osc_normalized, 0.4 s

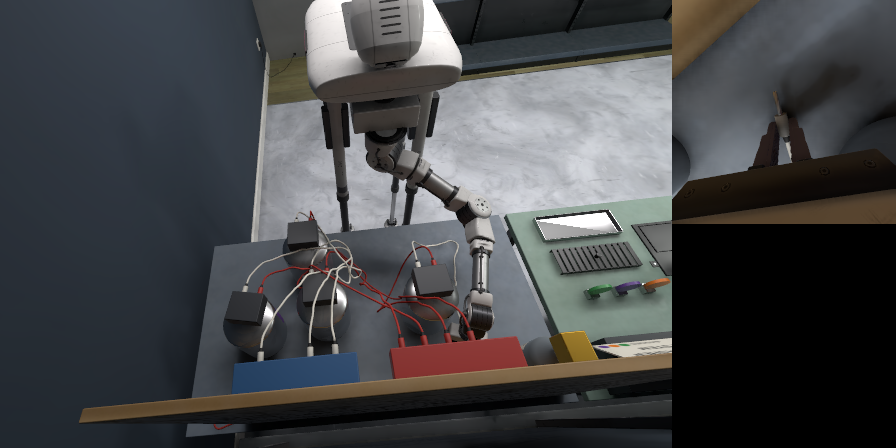R 820 173 754, 20 -9 -98, -39 -92 0, 15. Base. Camera 1007 -155 1910, -54 -3 -84, 8 99 -9

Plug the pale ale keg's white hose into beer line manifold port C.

[-0.080, 0.152, 0.152, -0.005, -0.004, -0.077, 1.00, 0.000, 0.000, 0.000]
